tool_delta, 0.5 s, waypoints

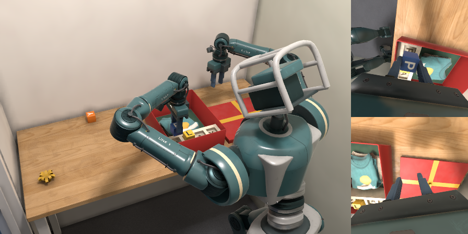R 209 855 1372, -1 100 0, 75 1 66, 41. L 19 867 1057, 0 100 1, -40 -1 92, 39. Base. Camera 1033, 1 61 79, 100 -2 0

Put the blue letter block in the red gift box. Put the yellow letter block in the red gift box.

R520544500500500495500 L499500525500500500494 B500500500
